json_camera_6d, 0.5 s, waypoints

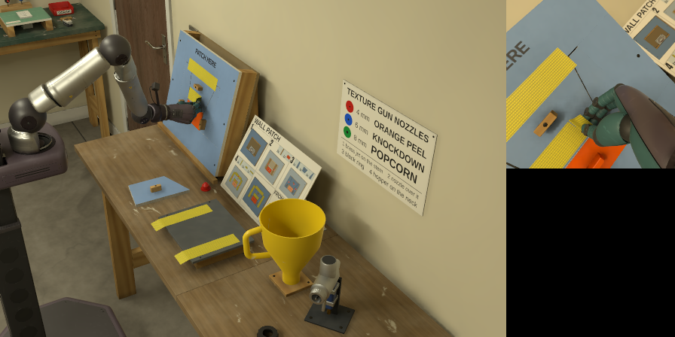R -222 -248 2469, 38 -30 87, 92 25 -32, 0, tips 16 41 124, 24 54 125, 7 51 126, -10 43 56, -22 42 51. Base. Camera 1334, 1 -85 -53
{"arm": {"position": [-0.222, -0.248, 2.469], "rotation": [0.123, -0.921, -0.370, 0.915, 0.250, -0.317], "gripper": 0.000, "thumb": [0.016, 0.041, 0.124], "index": [0.024, 0.054, 0.125], "middle": [0.007, 0.051, 0.126], "ring": [-0.010, 0.043, 0.056], "little": [-0.022, 0.042, 0.051]}, "base": [0.000, 0.000, 0.000]}

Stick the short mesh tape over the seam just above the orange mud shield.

{"arm": {"position": [-0.222, -0.248, 2.469], "rotation": [0.123, -0.921, -0.370, 0.915, 0.250, -0.317], "gripper": 0.000, "thumb": [0.016, 0.042, 0.124], "index": [0.024, 0.054, 0.126], "middle": [0.007, 0.050, 0.125], "ring": [-0.010, 0.041, 0.057], "little": [-0.021, 0.042, 0.051]}, "base": [0.000, 0.000, 0.000]}
